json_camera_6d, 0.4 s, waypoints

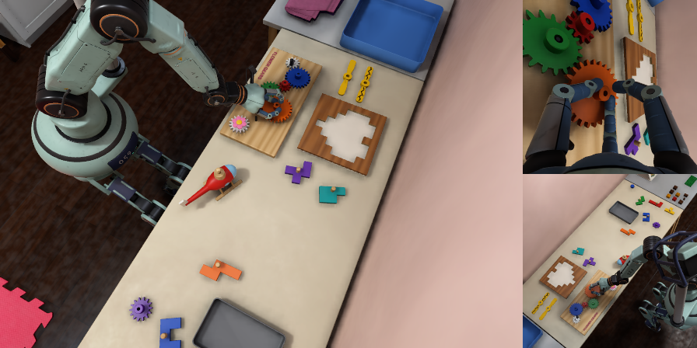R 56 -240 1094, 77 2 63, 52 54 -66, 19, tips 0 -20 147, 11 6 143, -17 10 147. Base. Camera 982, 2 -39 -92
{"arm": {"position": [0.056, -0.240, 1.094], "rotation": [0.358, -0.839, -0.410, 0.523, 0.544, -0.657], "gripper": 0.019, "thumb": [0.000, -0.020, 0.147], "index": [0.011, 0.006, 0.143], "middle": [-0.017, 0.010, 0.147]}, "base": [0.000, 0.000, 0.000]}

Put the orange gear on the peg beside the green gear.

{"arm": {"position": [0.055, -0.236, 1.104], "rotation": [0.364, -0.836, -0.410, 0.516, 0.548, -0.659], "gripper": 0.005, "thumb": [0.000, -0.013, 0.144], "index": [0.011, 0.007, 0.144], "middle": [-0.010, 0.001, 0.143]}, "base": [0.000, 0.000, 0.000]}
